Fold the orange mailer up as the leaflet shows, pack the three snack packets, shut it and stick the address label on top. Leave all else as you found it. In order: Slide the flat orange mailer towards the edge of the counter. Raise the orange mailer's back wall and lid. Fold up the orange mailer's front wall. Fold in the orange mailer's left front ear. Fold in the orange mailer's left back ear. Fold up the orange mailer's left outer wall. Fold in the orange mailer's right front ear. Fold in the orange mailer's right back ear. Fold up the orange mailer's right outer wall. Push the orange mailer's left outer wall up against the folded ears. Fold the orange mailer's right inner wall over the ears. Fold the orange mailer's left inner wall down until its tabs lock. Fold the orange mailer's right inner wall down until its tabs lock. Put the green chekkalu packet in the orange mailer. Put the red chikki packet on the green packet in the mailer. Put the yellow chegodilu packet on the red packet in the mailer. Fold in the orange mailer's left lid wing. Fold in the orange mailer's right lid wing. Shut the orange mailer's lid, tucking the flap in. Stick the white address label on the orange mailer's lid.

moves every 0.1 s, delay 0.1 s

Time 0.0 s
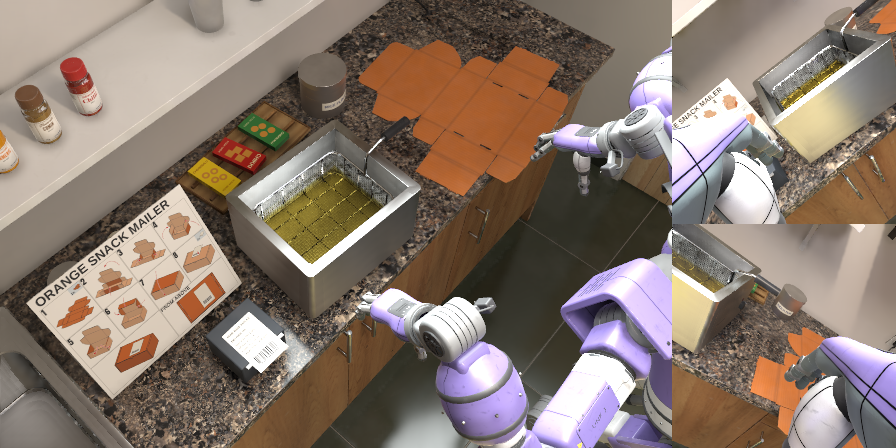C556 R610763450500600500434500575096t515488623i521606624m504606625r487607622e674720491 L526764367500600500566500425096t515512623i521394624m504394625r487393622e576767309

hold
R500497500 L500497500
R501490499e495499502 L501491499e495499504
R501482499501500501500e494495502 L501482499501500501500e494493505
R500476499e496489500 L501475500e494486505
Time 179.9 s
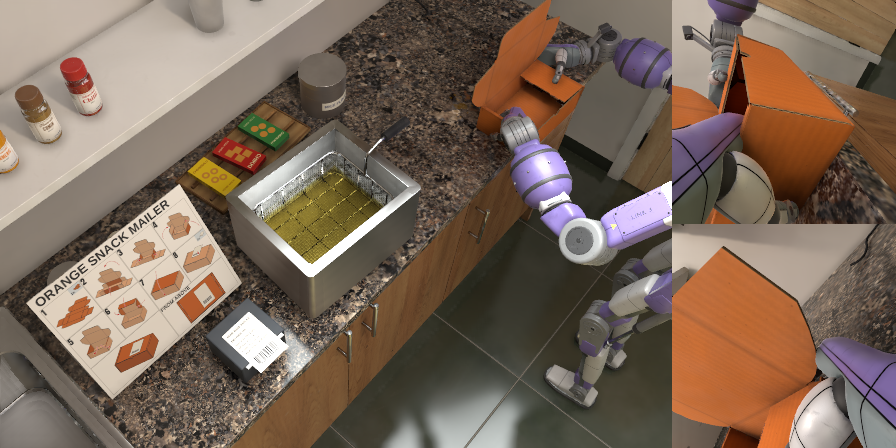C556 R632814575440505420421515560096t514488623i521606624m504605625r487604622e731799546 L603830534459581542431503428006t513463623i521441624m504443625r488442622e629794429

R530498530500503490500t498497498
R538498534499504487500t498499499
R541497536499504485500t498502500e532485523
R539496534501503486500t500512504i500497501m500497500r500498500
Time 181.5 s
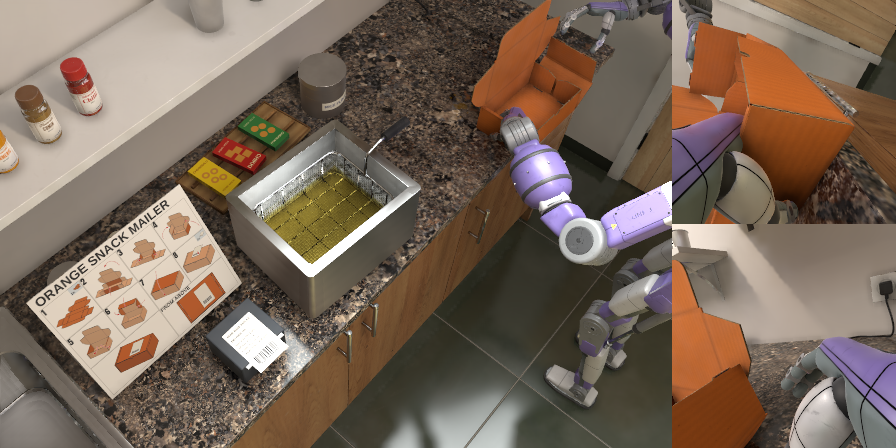C556 R664808599444564447418470550077t515501625i521593625m504594625r487594622e756793556 L603830534459581542431503428006t513463623i521441624m504442625r488442622e629794429

R508501498519489507500t500504500i500497500m500499500
R508502497518488507500t501516501i500490501m500495500
R508503496518486508500t500501500i500498500m500499500
R508505494516485508500i500502500
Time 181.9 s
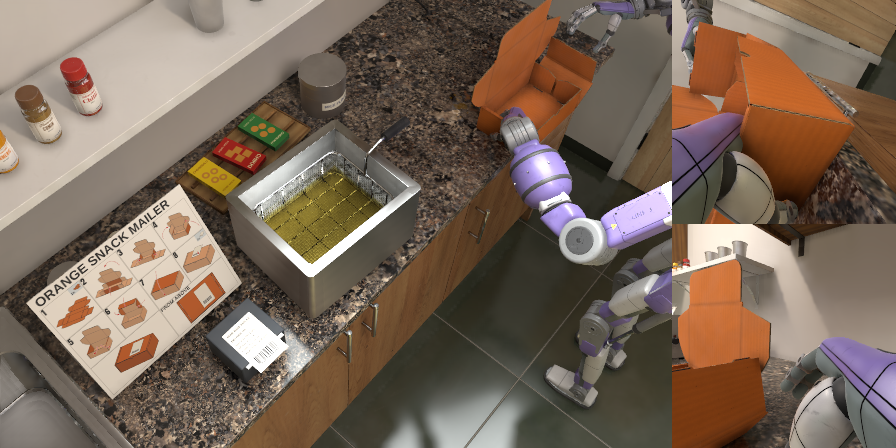C556 R667808598444572458417450524064t516510625i521587626m504590625r487592622e755793556 L603830534459581542431503428006t513463623i521441624m504442625r488442622e629794429

R508505494516484508500t499493499
R508506494516484507500
R509507494516484507500 Lt501491497
R509507494515484508500
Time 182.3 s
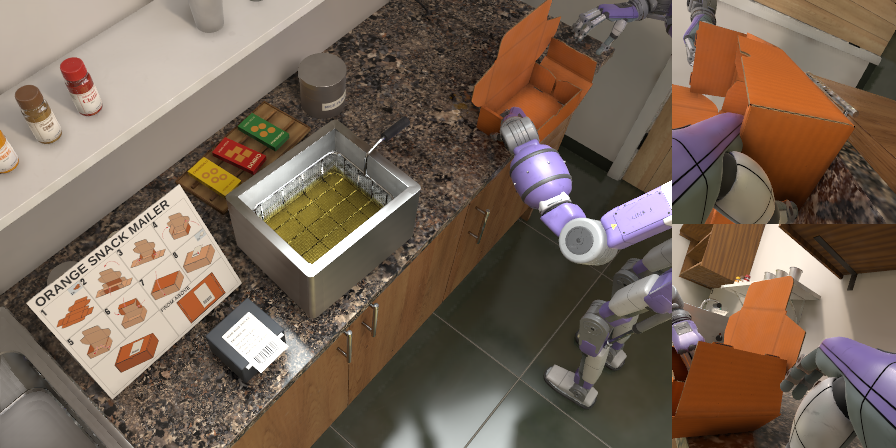C556 R671810596445574462421439496072t515504625i521590626m504591625r487592622e754793557 L603830534459581542431503428006t513463623i521441624m504442625r488441622e629794429

R508507494515484507500
R508506495515484507500
R505504497509490504500
hold
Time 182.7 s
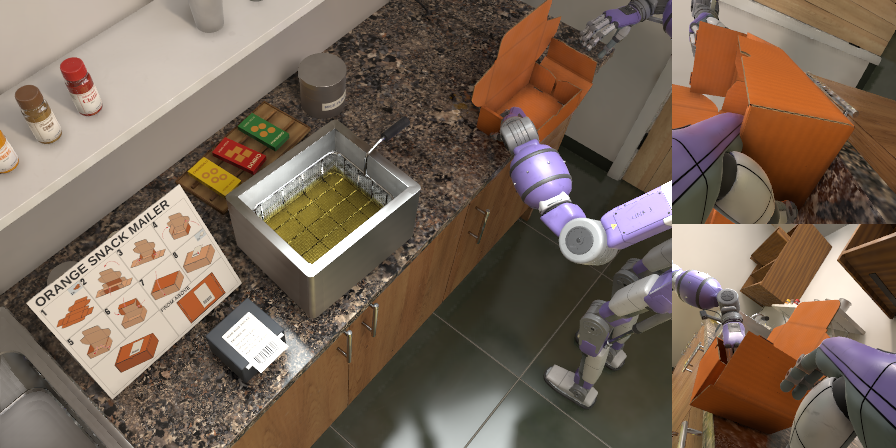C556 R675813593445576466433435464072t515503624i521591626m504591625r487592622e751791559 L603830534459581542431503428006t512463623i521441624m504442625r488441622e629794429

hold
hold
R489503490499498501500
R479505480498495503500
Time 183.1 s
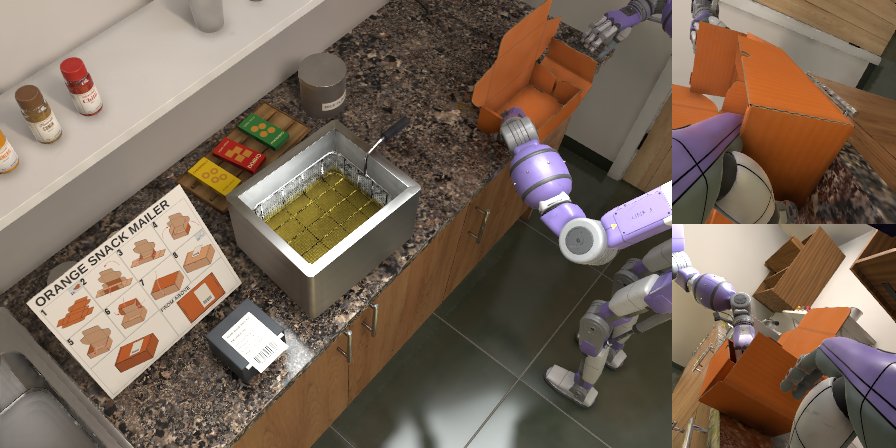C556 R675814593445576466435435460072t515503624i521591626m504591625r487592622e751790559 L603830534459581542431503428006t512463623i521441624m504442625r488441622e629794429

R473503476498494503500
R472499477498493502500
R471498477498493502500
R472499478499493502500t500503500i500498500m500497500r500498500
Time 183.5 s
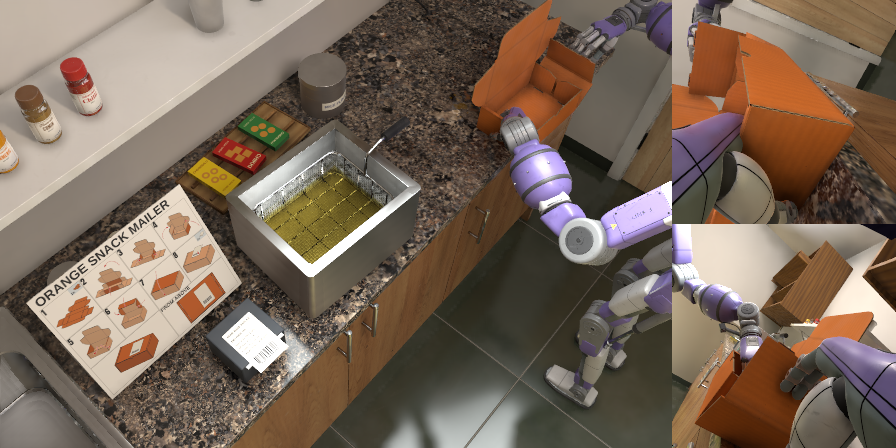C556 R663814582445573459442432456072t515503624i521591626m504591625r487592622e744793557 L603830534459581542431503428006t512463623i521441624m504442625r488441622e629794429

R475500482500495501500t500504500i500499500m500499500r500495500
R477500485502497501500t501515500i500492500m500496500r500494500
R478500488507499503500t502527497i500485499m500492499r500494500
R478501490513499504500t503538492i499477498m500487498r500495500
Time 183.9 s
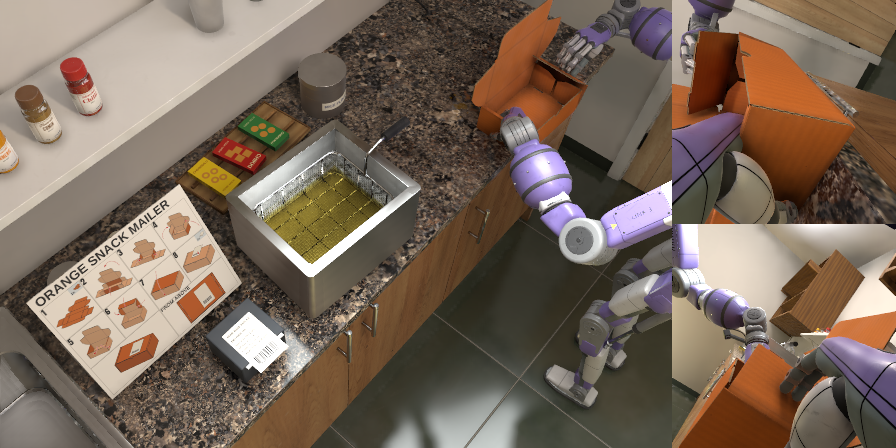C556 R653814574447572456447431451059t515513625i521586626m504588625r487587622e736793555 L603830534459581542431503428006t512463623i521441624m504442625r488441622e629794429

R480502492518500503500t502532490i499477496m500484497e501503498
R483503495521501501500t498486503i500500501m500500501r500498500
R487504497522503499500m500500502r500495500
R488505496523504497500t498472506i501510502r500494500
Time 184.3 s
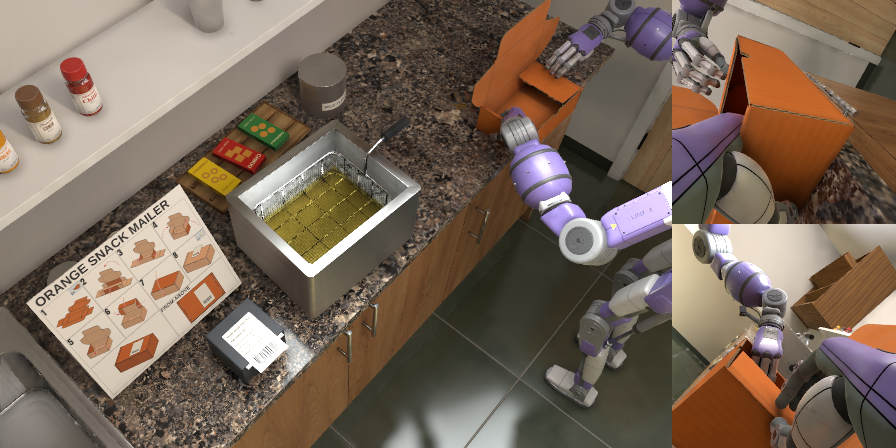C556 R645814572444580477449445434026t516533622i520571625m504577624r487582622e736794554 L603830534459581542431503428007t512463623i521441624m504443625r488442622e629794429

R491505497523506496500t500490501i501505500
R493506498522507495500t500502500i501500500m500498500
R494507498522507495500t500508499i500497500m500499500r500494500
R495508498522507496500t501511498i499494499m500498499
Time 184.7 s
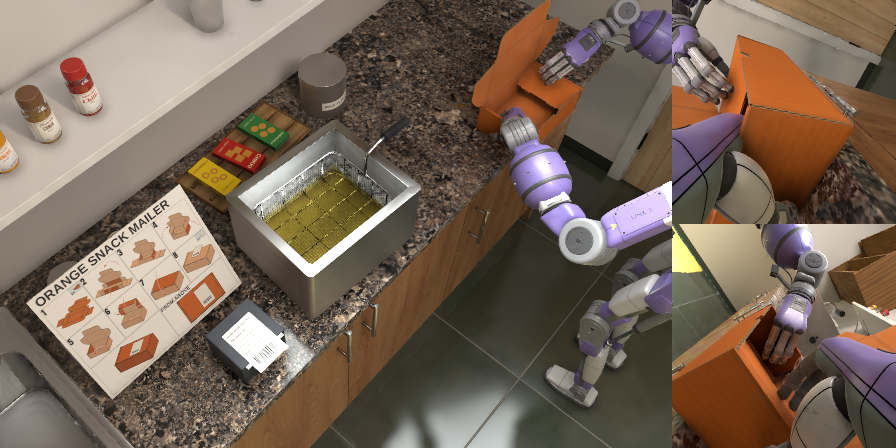C556 R642817572449585510440473425044t515518625i521579626m504575625r487577622e740796553 L603830534459581542431503427007t512463623i521441624m504443625r488442622e629794429

R496513500520508497500 Lt502491497
R498518502517507498500t500505499i500495499r500498500
R500522503510504499500
R501523503504502500500t500502500r500499500
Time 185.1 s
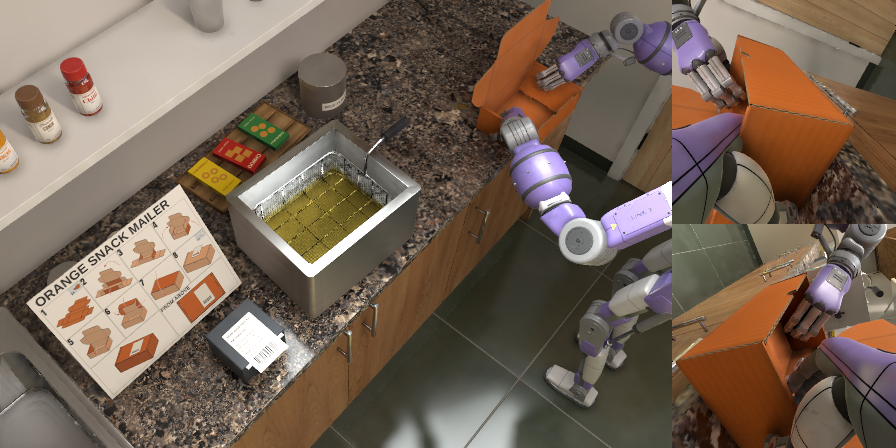C556 R641822573454580538432495427032t515527623i520575625m504574624r487571622e744799550 L603830534459581542431503427007t512463623i521441624m504443625r488442622e629794429

R502516503i500497500m500499500r500499500
Rt500502500i500496500m500498500r500499500
R501501503t500504500i500495500m500498500r500499500
Rt500505499i500495500m500498500r500499500
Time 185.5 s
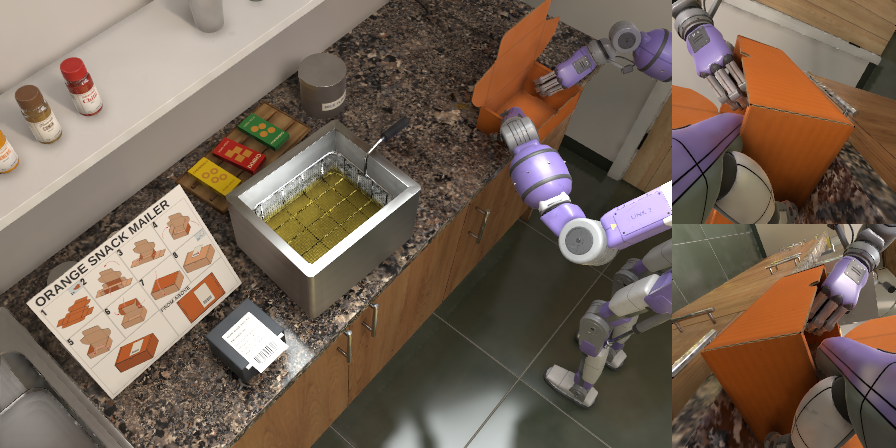C556 R642827574454580540431496428027t516530623i521573625m504572624r487570622e745800548 L603830534459581542431503428007t512463623i521441624m504443625r488442622e629794429

R501499502t500506499i500494499m500497500r500498500
Rt500506499i500492499m500497500r500497500
R500499502t500506499i500491499m500497500
R500499502t501507498i500490498m500496499r500498500 Lm500505498
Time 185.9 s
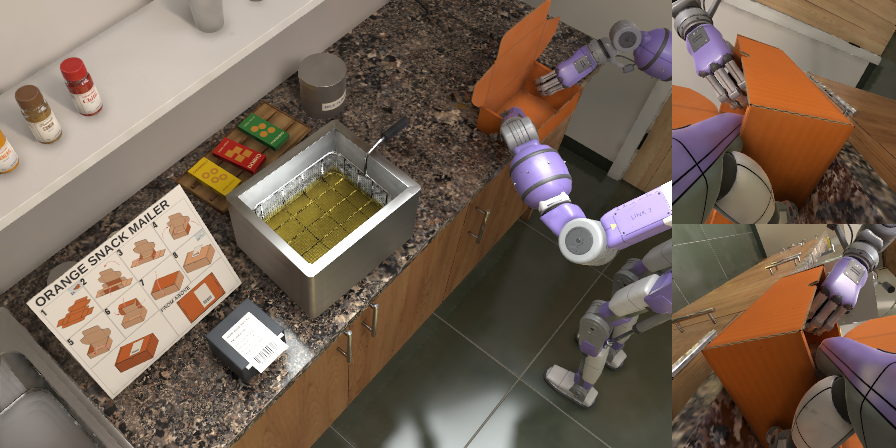C556 R642827574455580540431496428022t516534623i521572625m504570625r487567622e746800548 L603830534459581542431503428007t512463623i521441624m504443625r488442622e629794429

Rt501509497i500489498m500495499r500498500
Rt501510497i499489498m500495499r500498500
R500500502t501511496i499488497
Rt501512496i499487497m500495499
Rt501514496r500496499
Rt501515495i500486497m500494499
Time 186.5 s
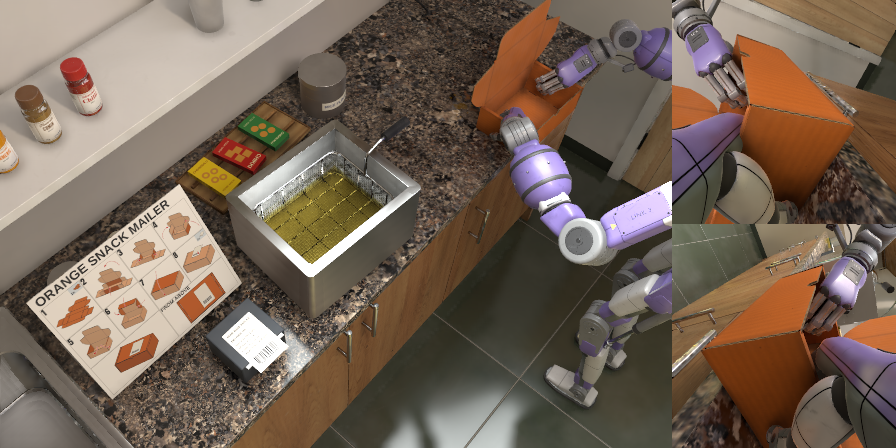C556 R642826574454580540431496428019t516535623i521570625m504568625r487565622e746800548 L603830534459581542431503428007t512463623i521441624m504443625r488442622e629794429

Rt501516494i500485496m500494498
R500499502t501518493i499484496m500493498
R500497502
R500496502t501520492i499483495m500492497r501496499
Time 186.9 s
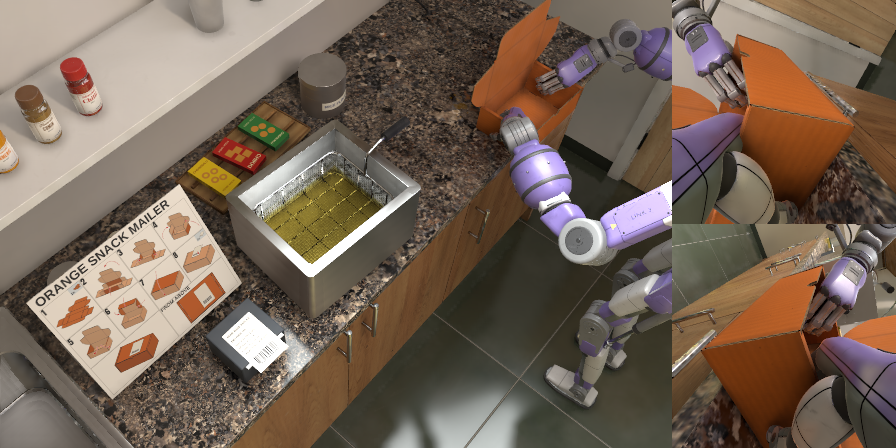C556 R642826574454580539431496428019t516535623i521570625m504568625r487565622e746800549 L603830534459581542431503428006t512463623i521441624m504443625r488442622e629794429

R500496502
Rt502522491i500482495
hold
Rt502523490i499483495m501492498r500495499
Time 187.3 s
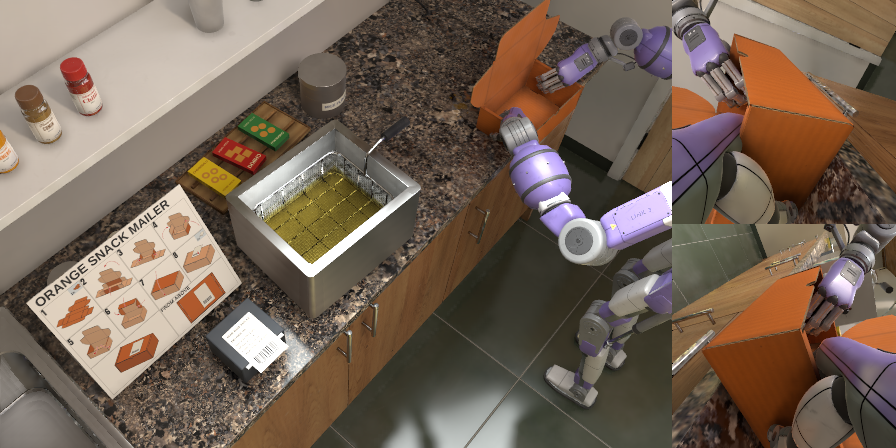C556 R642825574455580540431497428015t516536622i521567625m504566624r488564622e746800549 L603830534459581543431503428006t512463623i521441624m504443626r488442622e629794429

Rt502524490i499483495m501492498
Rt502524489i499483495m500492498
Rt503526488m500492498r501495498
R499500500500500500500t503526487i500485495m500492498r501495498
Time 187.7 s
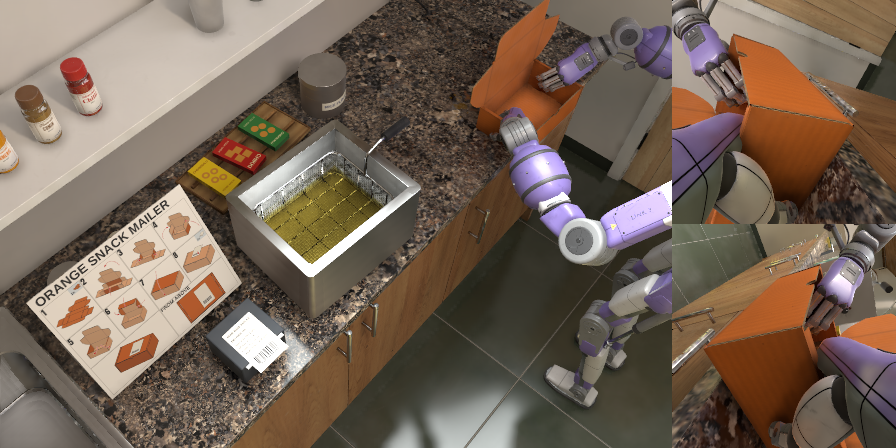C556 R642825575455580540431497428004t515541621i520559624m504561623r487562621e746799549 L603830534459581543431503428006t512463623i521441624m504443625r488442622e629794429

Rt504526487i500487495m500493497r501494498
Rt504527486i499486495m500492497r500495498
R499501499498498501500t504528485i499485495
R499501499497497503500t504529484i499485494m501492497r500495498
R499501500496496504500 Lt501491498
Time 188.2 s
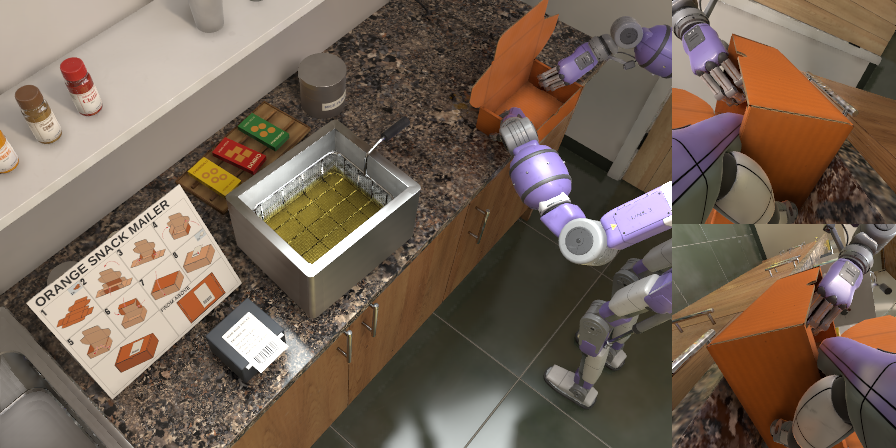C556 R642825575453580538432495427003t515541622i521559624m504560624r487561621e746799549 L603830534459581543431503428006t512463623i521441624m504443625r488442621e629794429

R500501499495496505500
R499501499495496505500
R499501499496496504500 Lt501491497
R499501499496495504500
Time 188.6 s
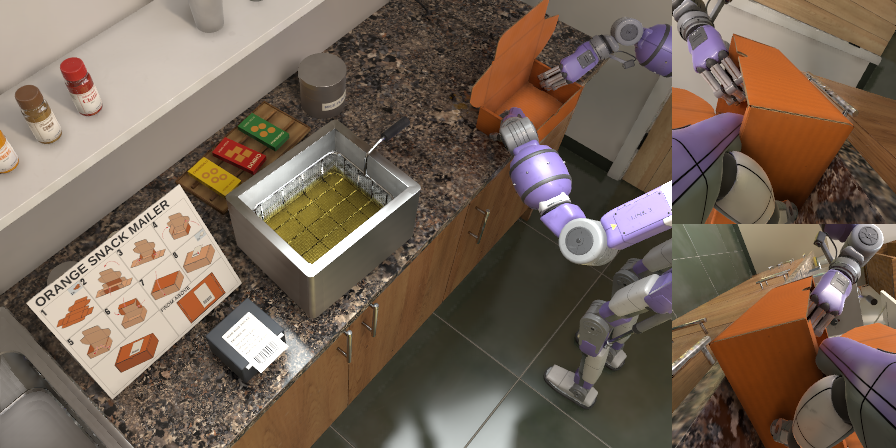C556 R643825575447579531437487423003t515541622i520559624m505560624r487561621e747799550 L603830534459581543431503428006t512463624i521441624m504443625r488442621e629794429

R499501499495495505500
R499501499495495505500
R499500499496496505500
R499499499497496504500
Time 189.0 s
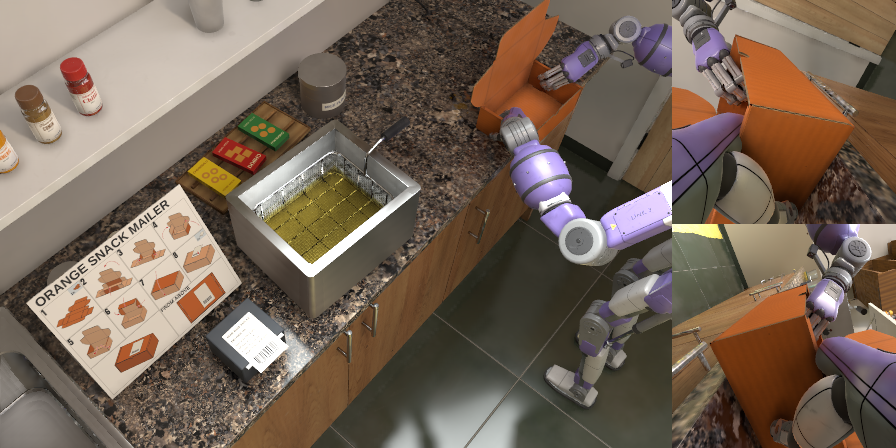C556 R642826575441577524442480421004t515540622i520559624m505560624r487561621e746799550 L603830534459581542431503427007t512464624i521441624m504443625r488442621e629794429

Lt502490497
hold
hold
R500499498500500500500
R499500498503502497500
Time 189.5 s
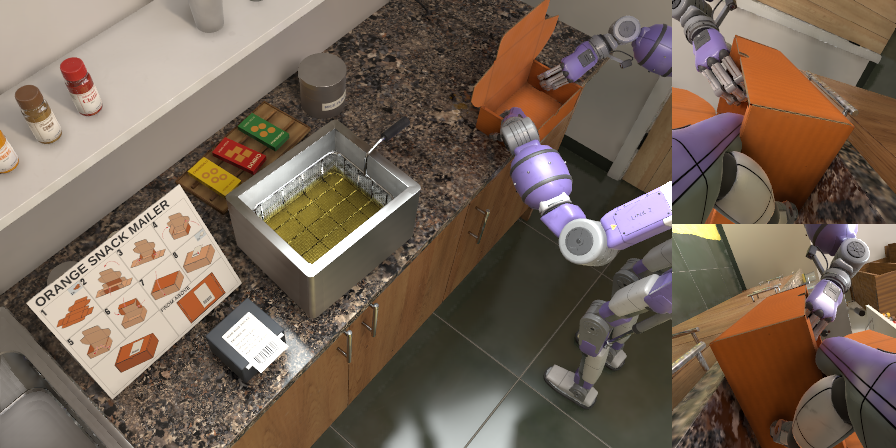C556 R642826575441577524442480421004t515540622i520559624m505559624r487561621e746799550 L603830534458580542431502427007t512464624i521441624m504443625r488442621e629794429

R497501498504503496500 Lr499500500
R496501499505504495500
R496502499506505495500
R496502499506506495500 Lr500501500
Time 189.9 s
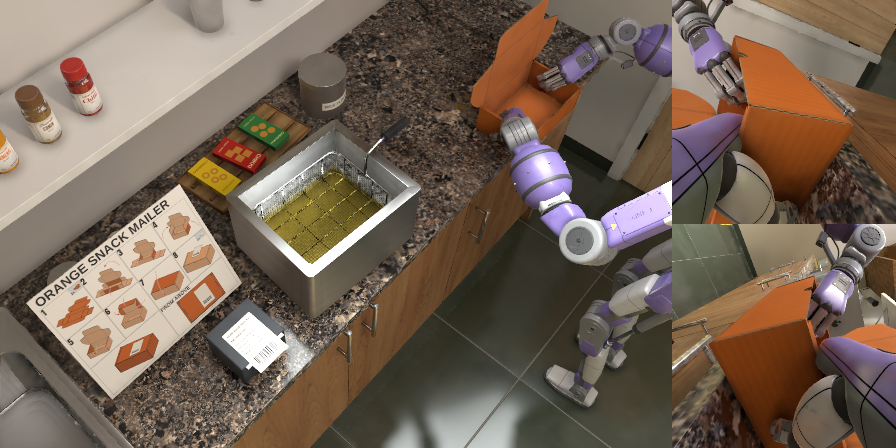C556 R642826575448579532437490423003t515541622i520559624m505560624r487561621e746799550 L603830534458581542431502427007t512464624i521441624m504443625r487442621e629794429

R497502499503504497500
Lt501490497
Lr501502499
hold
R498502500t505527487i500488496r501497499 Lr500501500
R498505500t504520491i501492498m499495498r500498500
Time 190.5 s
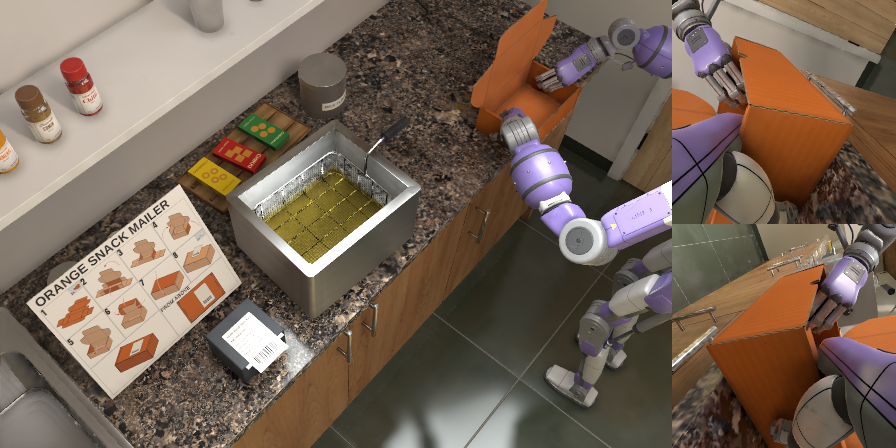C556 R642826575453579539432497426003t515541622i520559624m505560624r487560621e745799550 L603830534458581542432502427007t512464624i521441624m504444625r488443621e629794429

R498508499500500499500t503516493i501495498m499496498
R499511499t502513495i500496499m500497499r500499500
R499513499t502511496i500498499m500498499r500498500 L500509500
R499515499t503509497i500499500 L500510500
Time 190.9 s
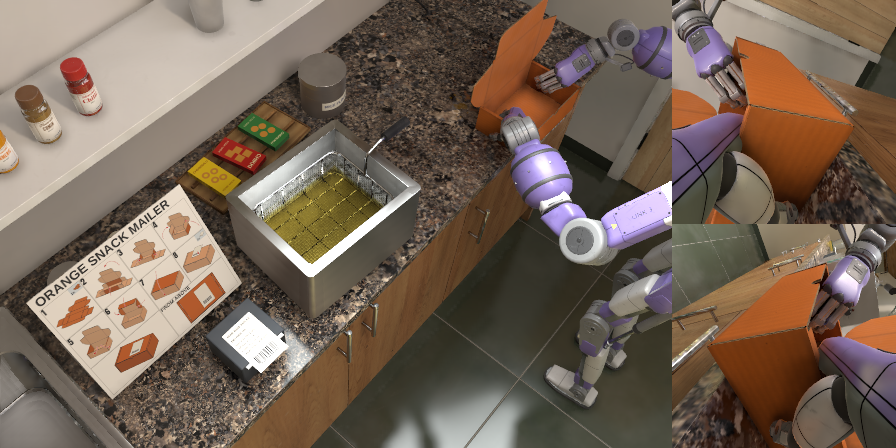C556 R641827575453579540432497426004t515540622i521559624m504560624r487561621e745799550 L603830534458581541432502427007t512464624i521441624m504444625r487443622e629794429

R498514500t504508498m500499500 L500511499
R499516500t503508498i500496499
R499517500t502508498 L500513500t504489497m500503499r500502499
R499518500t502508498i500497499 L499514500
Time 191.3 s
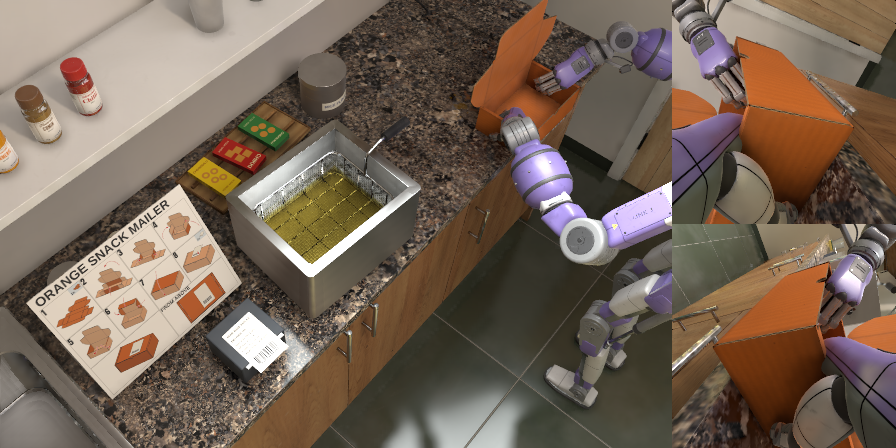C556 R641829575454580539432496427006t514539623i521559624m504560624r487560621e745799549 L603830534458581541432502427007t511464624i521441624m504444625r487443622e629794430

R499520500 L499514499
Rt503508497
Rt503508497
Ri499499500
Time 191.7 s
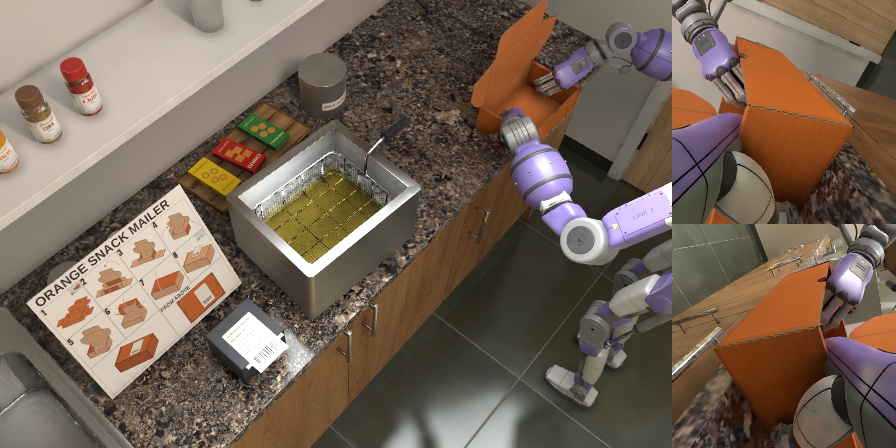C556 R641830575455581538432496427006t513537623i521558624m504559624r487559621e744799549 L603830534459581541432502427007t512465624i521441624m504444625r487444621e629794430

R499516502
R500506502 L499510500
R500496502 L499506500
R499494501i500498499 L499505499
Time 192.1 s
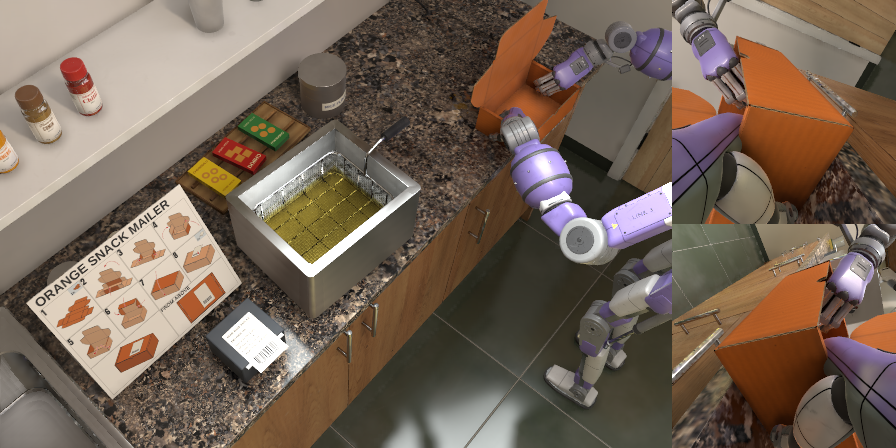C556 R641830575456582538432497427006t513537623i520558624m504559624r487559621e744799550 L603830534459581541432502427007t512465624i521441624m504444625r487444621e629794430

R499495501t502508498i500497499m500499500
Rt500505499i500499500m500500501
Lt503490497
Rt500509497i500497499m500499499 L501506500t503487496i500502500m501505498
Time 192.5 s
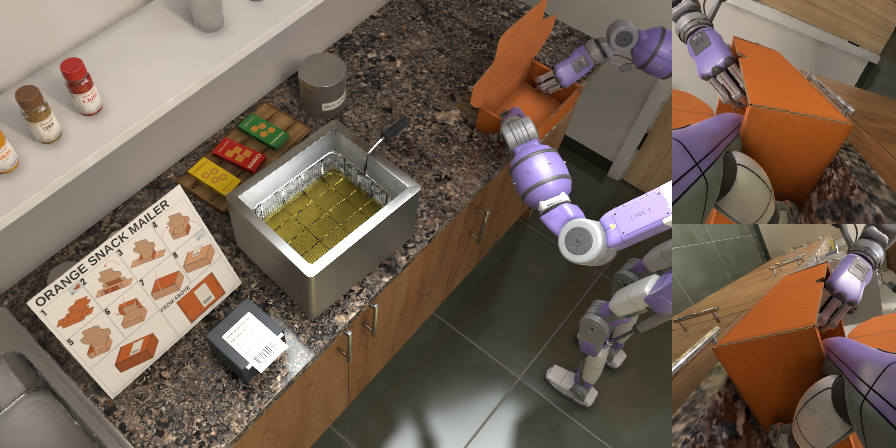C556 R641828575455580539432498427006t515537623i520559624m504560625r487560621e745799550 L603830534458581542431502427007t513464624i521441624m504444625r487443621e629794429

R500503501t501517493i500492497m500496498r501497499 L501501500t504479492i499507498m501507497r501503499
R499504502t502524489i500488495m500494497r501496499 L500497501t504474489i499509497m501509496
R493503506t501520491i500490496m500496498 L494497506t504473488i500509496m500510495r501504499
R487501511t500517494i500491497r500497499 L487498512t504476490i500507497
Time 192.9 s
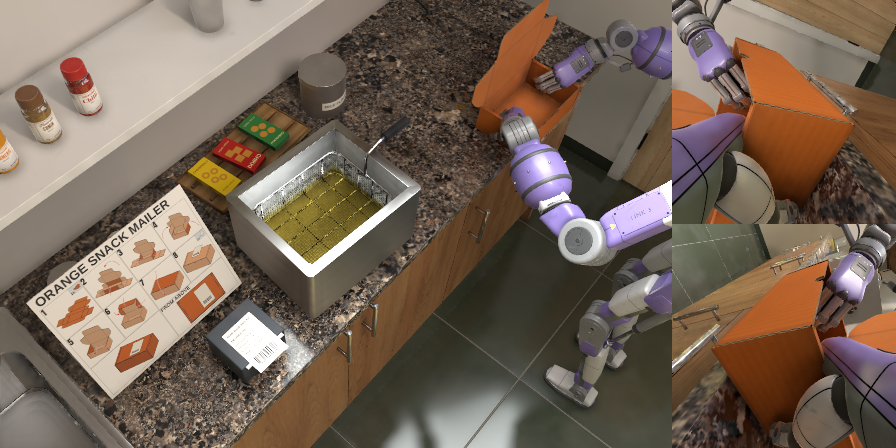C556 R641828576454580540432498427004t515539623i521558624m504559624r488559621e745799550 L603829534458580542431502428004t513463624i520443623m504444626r488443621e629794429

R483501514t500519492i499490496r500497499 L484500515501500500500t504474489i500508497
R482502515t501522490i499489495m501495498 L484501515i499507497
R483502515499499500500t501523489i499488495r500496499 L485501514r500505498
R485501513 L486500513
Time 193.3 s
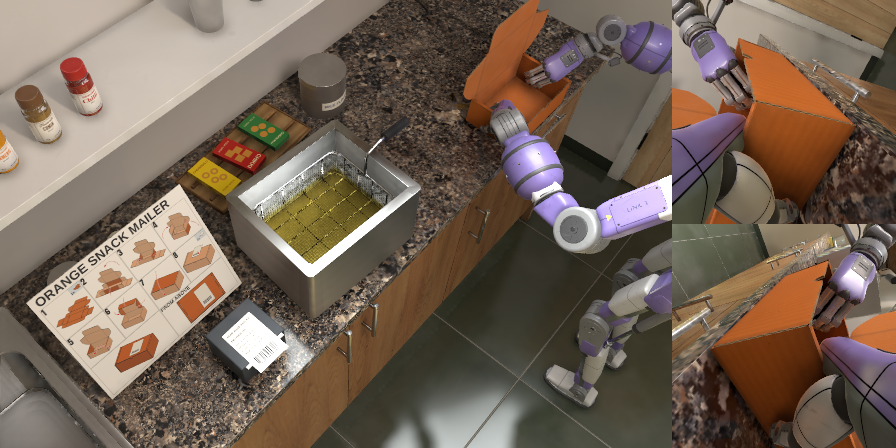C556 R634828581454580539432497426004t514539623i521558624m504559624r488559621e737796552 L596828540458580543431502428004t513463624i521444623m503444625r488444622e627792436

R491501508500500500500 L492501509
R497502502
hold
hold
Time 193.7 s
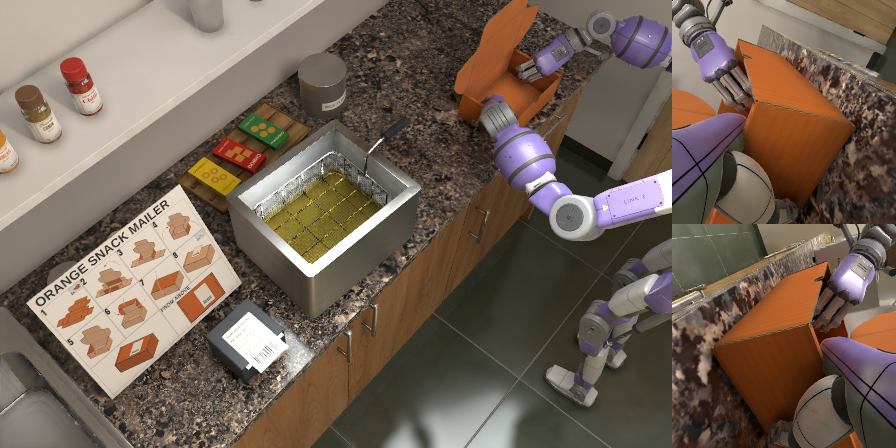C556 R630828585453579539433497426004t514539623i521558624m505559624r487559621e732794554 L592828543458580543431502428004t513463624i520444623m503444625r487444622e626791441

Rt500518493i500491497m500497499r501497499 Lt503480492i500505498m501508496r501503499
Rt500506498i500497499m500499500r500499500 L501501500t501493498i500502500m500503499r500501500
Rt500499500i500501500m500501500r500501500 Lt500501500i500499500m500499500r500499500
Rt500499500i500501500m500501500 Lt500501500i500499500r500499500
Rt500499500i500502500m500502500r500502500 Lt500501500i500498500m500498500r500498500
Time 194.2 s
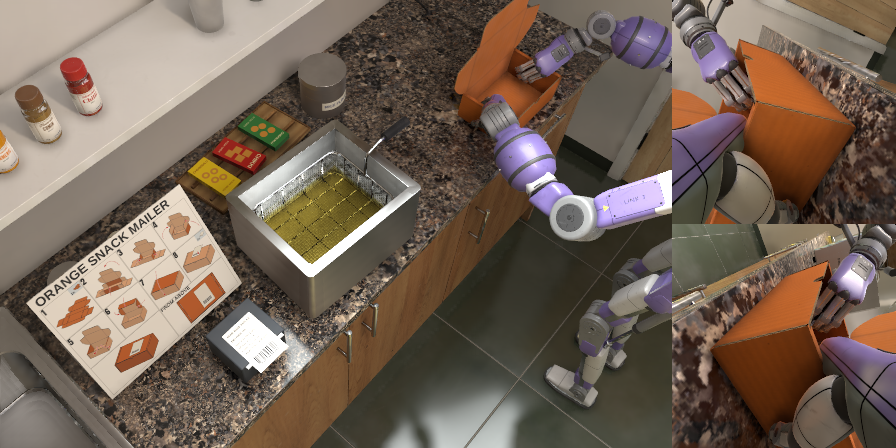C556 R630828585453579539433497426006t514537623i521559624m505559624r487559622e732794554 L592828543458580543431502428006t512465624i520443623m503444626r487443622e626791441

Rt500499500i500502500m500503500r500503500 Lt500501500i500497500m500497500r500497500
Rt500493500i500506500m500506500r500507500 L500501499500499500500t500506500i500493501m500493500r500493500
Rt500487500i500509501m500508501r500509500 Lt502512499i500487501m500488499r500488500
Rt501489501 Lt502509500i501489502m500490500
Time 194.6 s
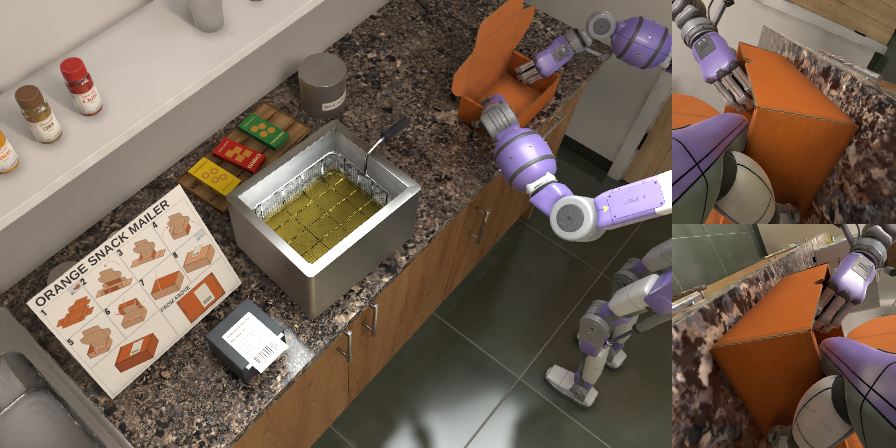C556 R630828585453580539433497426013t514534624i521562624m505563624r487563621e732794554 L593828543458580543431502427013t513468624i520439624m503440626r487439622e626791441

L500501500i501494501
Li501499500
Li500502500m501500500
R500499500m499501500 L500498500t501499500i500501500
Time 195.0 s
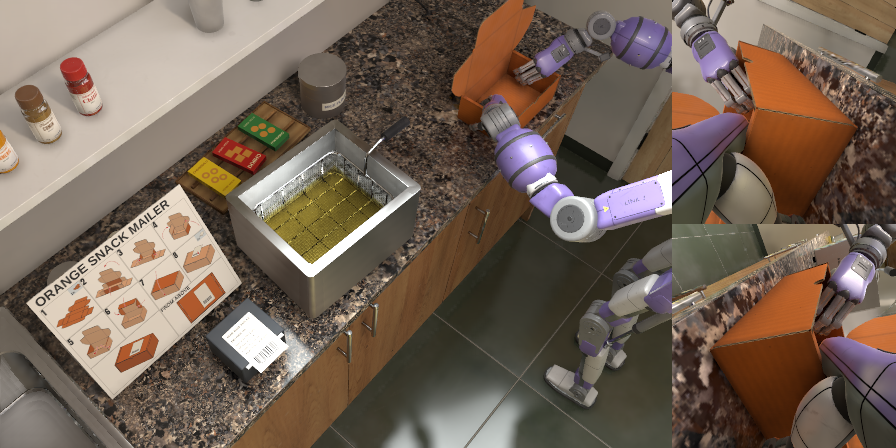C556 R630828585453580539433497426031t515523625i521569625m505569625r487570622e732794554 L593828543457580543432502427032t514477624i521429625m503430626r487429622e626791441

R499488501 L499487501500500499500
R499475501499499499500t500498500i500503500m500503500r500503500 L497475501t500502500i500497500m500498500r500497500
R502467499496499496500e494490509 L499468498497500496500
R505466497493500493500 L502466495494499492500t500503500m500497500
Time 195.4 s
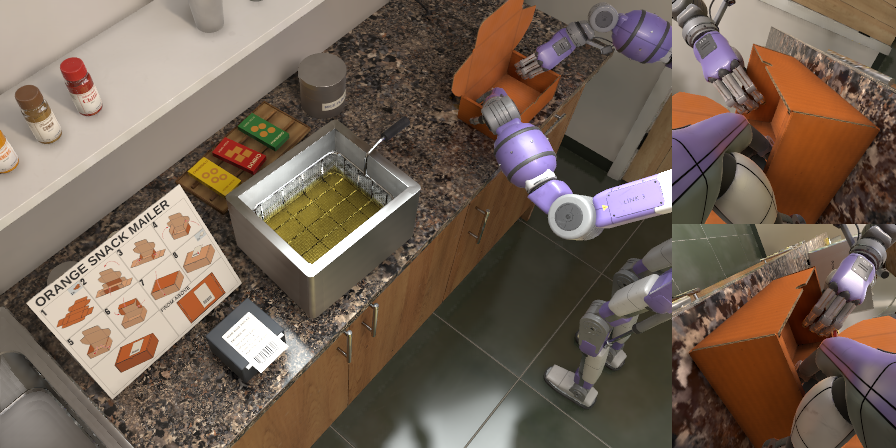C556 R630821585454581537434497425033t515523625i521571625m504571625r487572622e731792555 L592821543458580542432503427033t515477624i521429625m504429626r487428622e624789441

R507466496490502492500t500493500i500507500m500507500r500506500 L504466493492498489500t500507500i500493500m500493500r500494500
R510467498488505491500t500488500i500512500m500512500r500511500 L503468490492496487500t500512500i500488500m500488500r500489500
R513472503488508492500t500484500i500516500m500516500r500515500 L499472487493493487500t500516500i500484500m500484500r500485500
R514476507488510494500t500487500i500512500m500512500r500513500 L495476485494490488500t500513500i500488500r500487500
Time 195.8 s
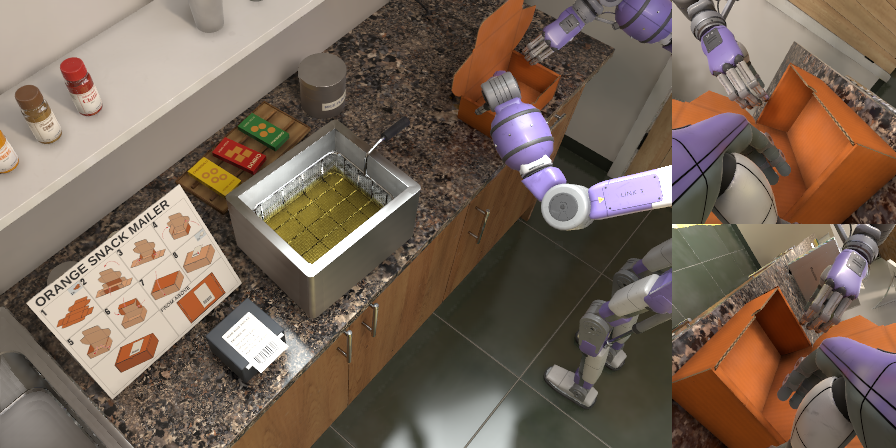C556 R634807584466590527429494430052t515513625i521581625m504581625r487581622e728787560 L594807539471590531436506423053t515487624i521418625m504419626r487419622e619783443

R515479510488512495500i500507500m500507500 L491479484495488488500
R515482510490512495500 L491481485497488489500
R510489506494507497500 L494489490498493494500m500499500
R504496503 L498496496499497498500
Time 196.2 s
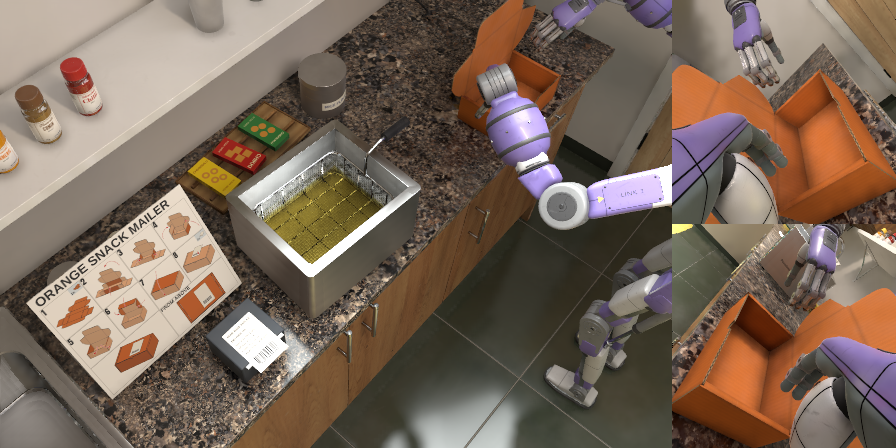C556 R641798587476596517418490443072t515503625i521590625m504590625r487591622e729783564 L591798532481596522451510413072t515497624i521409625m504410626r487409622e616778441

hold
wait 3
R500500499
L500500499
hold
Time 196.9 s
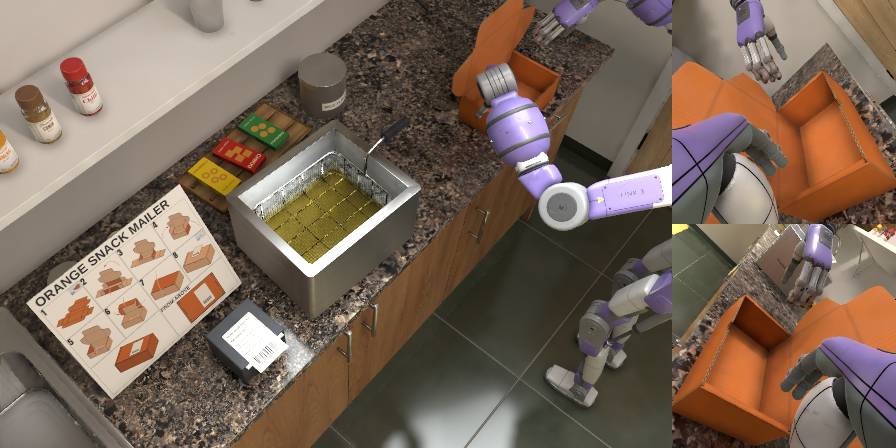C556 R641798587477596516418490444072t515503625i521591625m504591625r487591622e730782564 L591798532482596521452510413073t515497624i521409625m504409626r487408622e615778440

hold
hold
R507497501498503501500 L503498488499491497500t500505500i500494500m500494500r500495500
R515494502496506503500 L506496477498482494500t500511500i500489500m500489500r500489500
R518493502495508504500 L508495476498478493500t501514499i500487499m500486500r501489500
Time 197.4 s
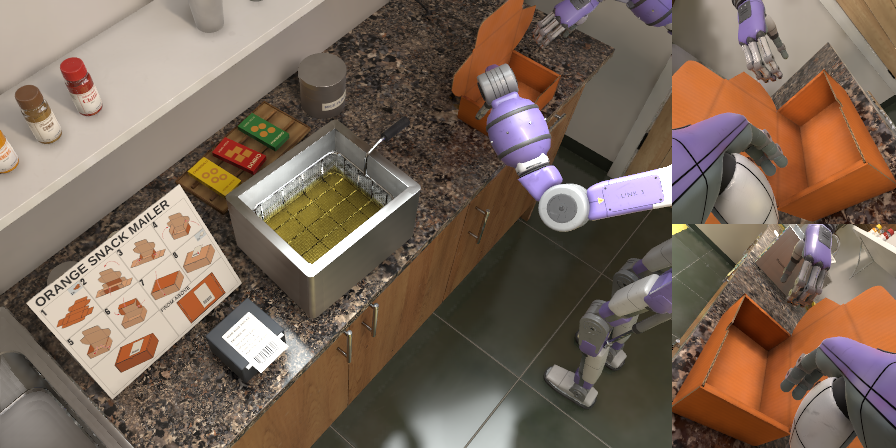C556 R642798588477596516417489445072t515503625i521591625m504591625r487591622e731783564 L591798530482596520457510410076t515498624i521408625m504408626r487407622e615778438

R516494502495508503500 L508496483498478493500r501491500
R514494504494507503500 L506497489497478493500i500496499r500495499
R514494505494507503500 L505498492497478494500
R515494505495507503500 L505498494497478494500e505506499
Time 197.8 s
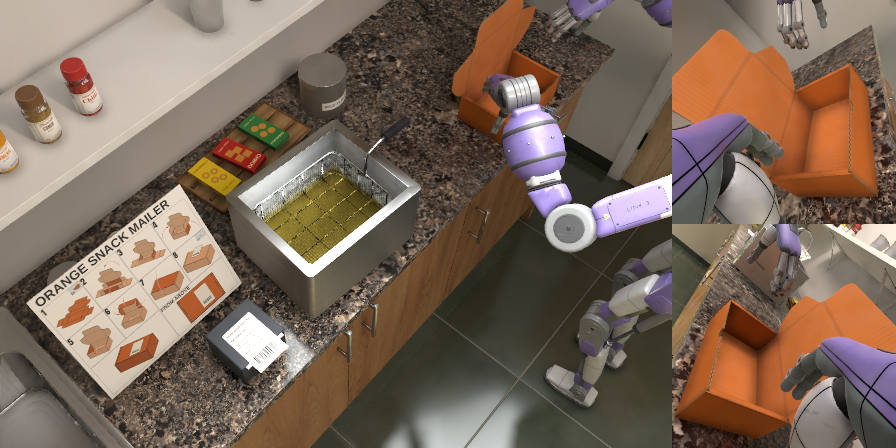C556 R649795588473596511412480456072t515503625i521591625m504591625r487591622e738785563 L594796522487598512489510401096t516512623i521394624m504394626r488394622e617781429

R516493504495507504500 L506497495497478495500r500499500
R516493504495507504500 L506498496497478496500
R516494504495507503500 L506499497497477496500
R515494503495507503500 L505498498498477496500
